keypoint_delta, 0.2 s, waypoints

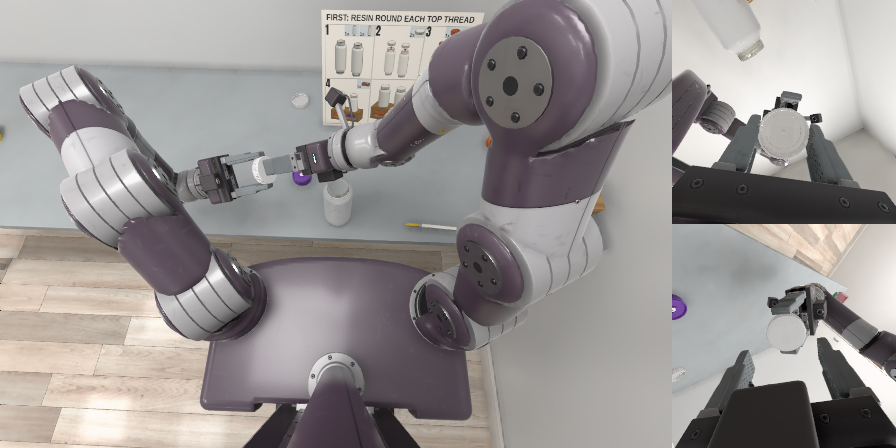R -97 488 326, -82 54 19, -53 -58 -62, 76. L -154 525 330, 96 -27 5, -21 -61 77, 53. Base. Head 2 68. Camera 766, 0 93 37, 100 0 0

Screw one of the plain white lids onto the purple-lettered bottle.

R498501500 L500500500502506493498494508 B500500500
